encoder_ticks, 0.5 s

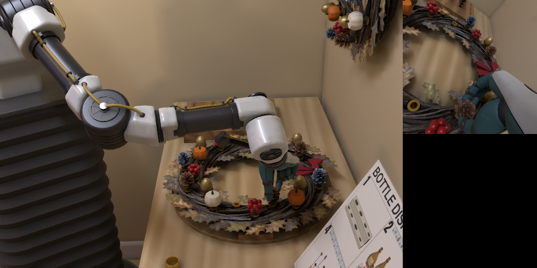R joints 14 58 67 88 -73 -64, 415 -564 62, 0 0 -100, 77 64 0, 25, tips 15 27 124, 25 66 125, 6 67 125, -10 41 57, -22 41 51. Torso joints 415. Base. Camera -130 -1324 721, 39 79 -47, 88 -47 -6
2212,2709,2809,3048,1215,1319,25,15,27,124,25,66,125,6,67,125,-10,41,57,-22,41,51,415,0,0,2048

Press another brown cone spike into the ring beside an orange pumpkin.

2209,2713,2813,3053,1217,1321,10,17,41,120,23,59,123,6,60,123,-10,43,56,-22,42,51,416,0,0,2048
